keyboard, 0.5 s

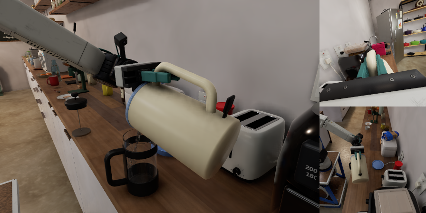R 19 83 422, 74 -4 -68, -68 0 -74, 20. Camera 436, -1 34 94, 100 2 0

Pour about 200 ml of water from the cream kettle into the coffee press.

> a4 r4 w4 k1 l1 x19
